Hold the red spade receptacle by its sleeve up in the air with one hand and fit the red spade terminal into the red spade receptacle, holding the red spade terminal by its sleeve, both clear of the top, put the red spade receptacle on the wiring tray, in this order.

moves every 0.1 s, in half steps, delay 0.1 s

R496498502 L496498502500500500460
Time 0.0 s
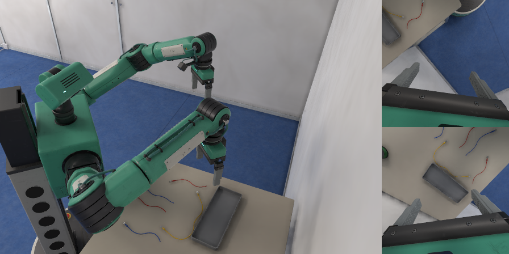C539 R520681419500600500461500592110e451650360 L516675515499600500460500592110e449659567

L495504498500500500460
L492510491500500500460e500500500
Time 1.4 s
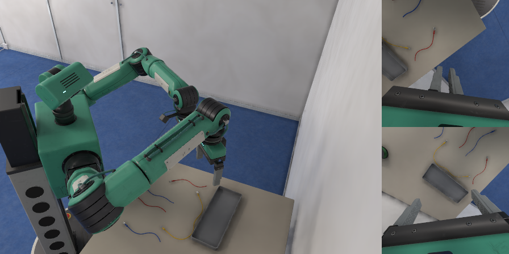C539 R520681419500600500461500592110e451650360 L501713482500600500468500595015e452662562

L470568441500504500500
L474556450500504500500
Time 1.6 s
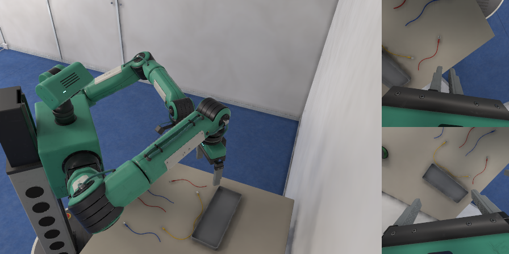C539 R520681419500600500461500592110e451650361 L498721475500600500469500595015e454665559

L480542463
L485528476
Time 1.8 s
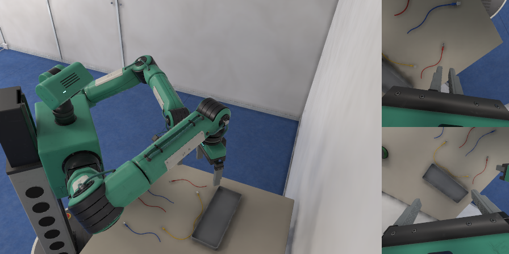C539 R520681419500600500461500592110e451650361 L496725471500600500470500595015e456668555

L493514488
L496504495
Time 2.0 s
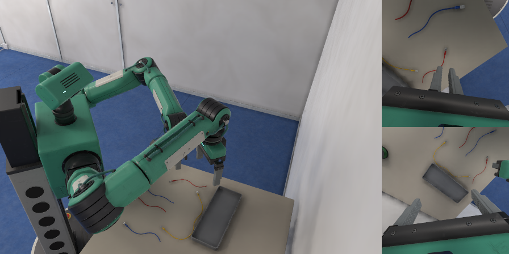C539 R520681419500600500461500592110e451649361 L495729468500600500470500596015e457669553

hold
L496498502500502500500
hold
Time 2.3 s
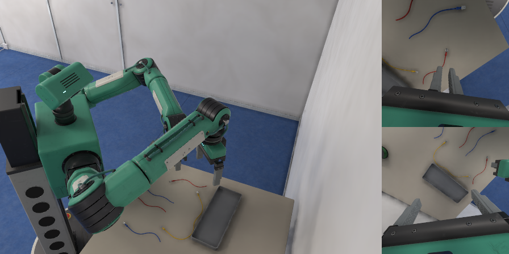C539 R520681419500600500461500592110e451649361 L494729467500600500470500596015e457669553

hold
L496502502
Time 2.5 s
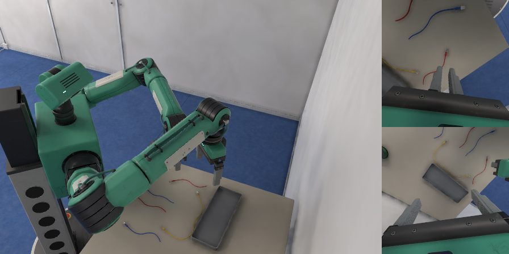C539 R520681419500600500461500592110e451649361 L494729467500600500471500596015e457669553

L496512500
L495528498
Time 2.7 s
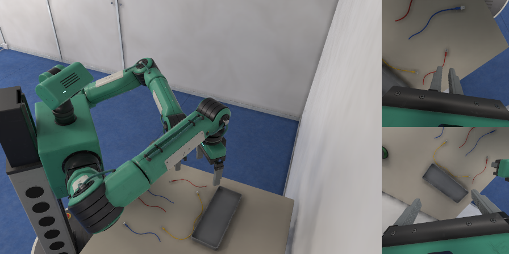C539 R520681419500600500461500592110e451649361 L494730467500600500471500596015e457670553

L493544499
L490554498
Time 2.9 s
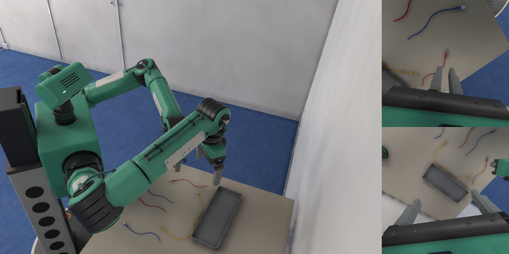C539 R520681419500600500461500592110e451649361 L494732467500600500471500596015e458671553

L490556498
L493546499
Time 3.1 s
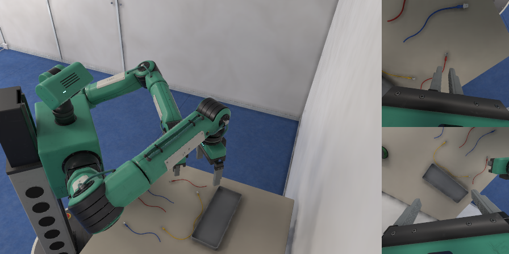C539 R520681419499600500461500592110e451649361 L493738467500600500471500596015e459673553

L494532501
L496516500
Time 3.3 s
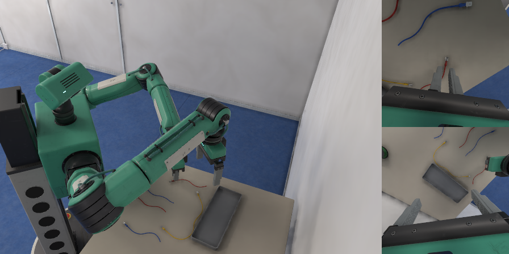C539 R520681419499600500461500592110e451649361 L493744466500600500471500596015e460676553

hold
hold
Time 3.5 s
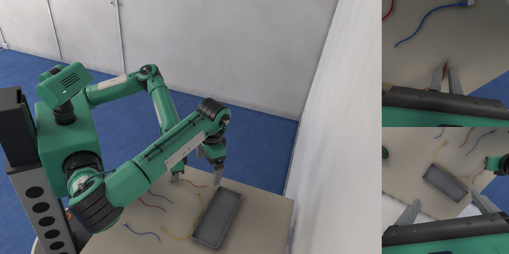C539 R520681419500600500461500592110e451649361 L492746466500600500471500596015e460677553

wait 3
L497496503
L495496504
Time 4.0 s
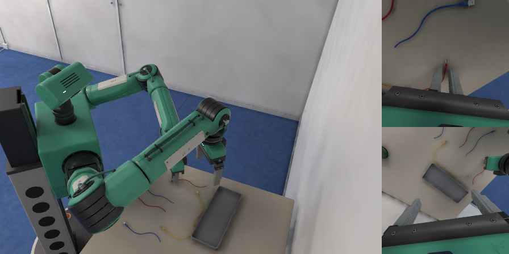C539 R520681419500600500461500592110e451649361 L492746466500600500471500596015e460677553

hold
hold
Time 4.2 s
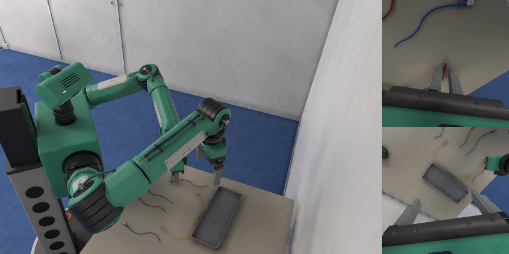C539 R520681419500600500461500592110e451649361 L492746467500600500471500596015e460677553

L497498499
L497504499
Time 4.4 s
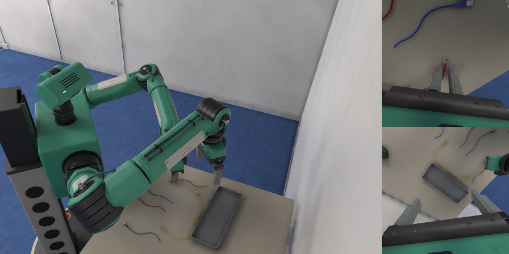C539 R520681419500600500461500592110e451649361 L492746467500600500471500596015e460677553

L497510499
L497512499
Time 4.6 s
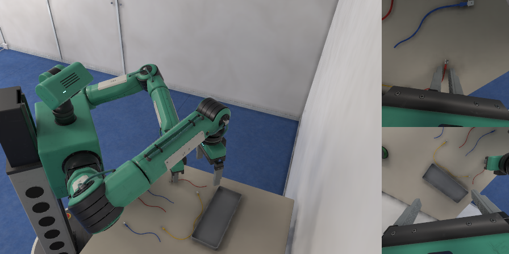C539 R520681419500600500461500592110e451649361 L492747466500600500471500596015e460677553

L499510498
L497506499
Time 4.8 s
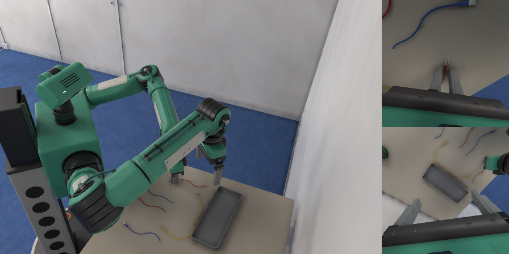C539 R520681419500600500461500592110e451649361 L492748466500600500471500596015e460678553

hold
L498502501499500498486
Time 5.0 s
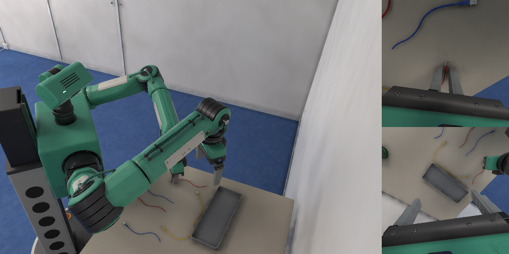C539 R520681419500600500461500592110e451649361 L492748466500600500471500596015e461678553

hold
hold
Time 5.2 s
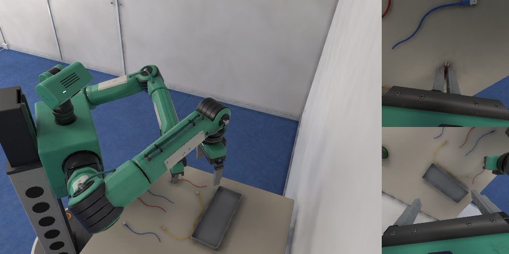C539 R520681419500600500461500592110e451649361 L492748466500600500471500596005e461678553

hold
L498496501
L496488500
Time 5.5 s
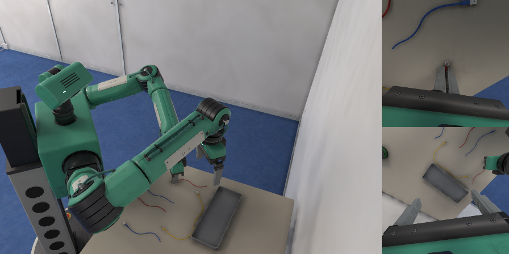C539 R520681419500600500461500592110e451649361 L492748466500600500471500596005e461678553

L494474501
L491458499
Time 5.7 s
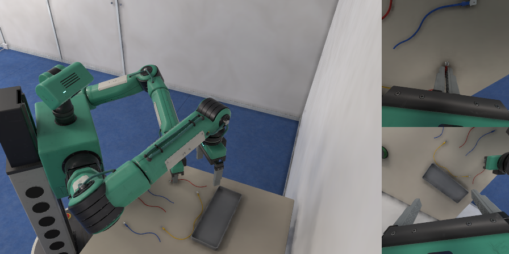C539 R520681419499600500461500592110e451650361 L492747466500600500471500596005e460678553

L491454499
L493464499
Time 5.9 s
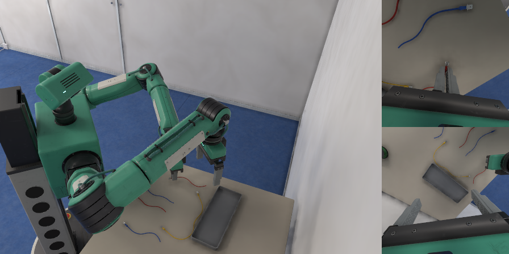C539 R520681419499600500461500592110e451649361 L491742466501600500471500596005e460676553

L496478500
hold
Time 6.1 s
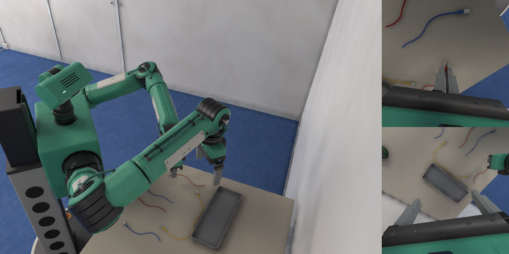C539 R520681419500600500461500592110e451649361 L491739466500600500471500596005e459674553

hold
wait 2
L498498501
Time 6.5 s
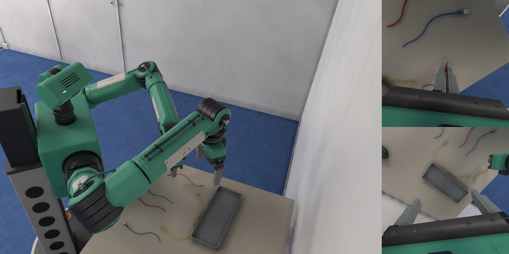C539 R520681419500600500461500592110e451649361 L491739466500600500471500596005e459673553

R496494502 L498494501
R496488502e503490501 L498488501e500492496
R496480502e503482501 L498480501e501482497
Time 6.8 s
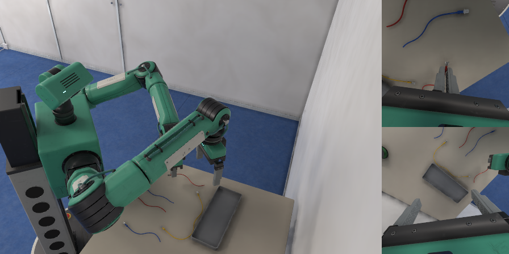C539 R520680419499600500461500592110e451649361 L491738466500600500471500596005e459673553

R496472502e504474500 L496474502e501476497
R498468501e504470500 L496468502e503472497
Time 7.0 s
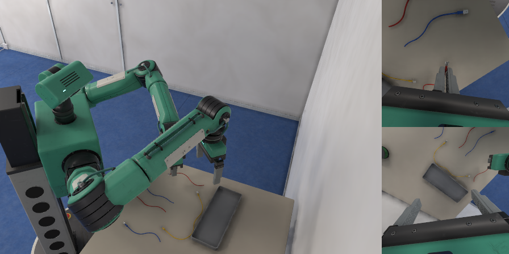C539 R520678419500600500461500592110e451647361 L491736466500600500471500596005e459671553

R498460501e504464500 L498462501e503466497
R498454501e503458501 L498454501e501460497
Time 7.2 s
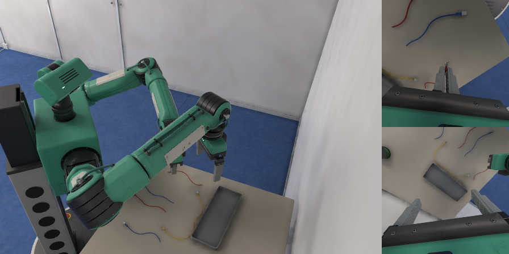C539 R520675419500600500461500592110e451644361 L491733466500600500471500596005e459668553

R496448502e502454504 L496448502e501456497
R496444502e502452504 L496444502e499454498
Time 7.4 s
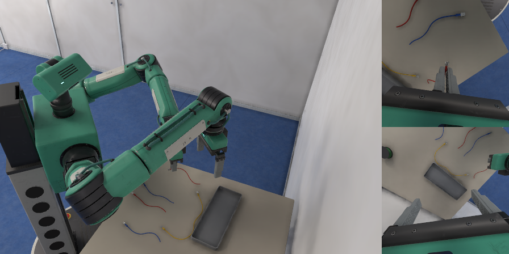C539 R520671419499600500461500592110e452640361 L491729466500600500471500596005e459664553

R496446502e502454504 L498448501e500456496
R496454502e503458501 L498454501e500460496
